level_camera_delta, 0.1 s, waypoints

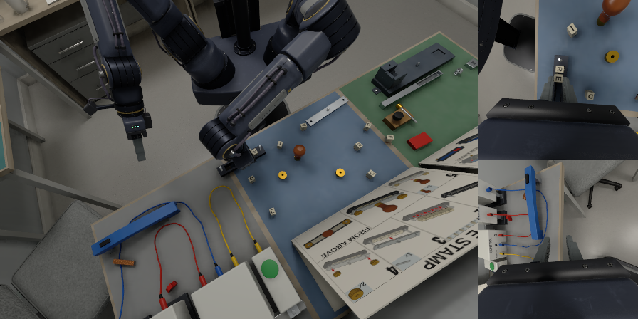R -355 576 276, -14 81 -57, -52 43 74, 32. L -52 652 296, 19 94 27, 46 16 -87, 17. Camera 705, -11 92 38, 99 12 0

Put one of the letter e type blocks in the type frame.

R500500500500500500500 L503504501500499500493
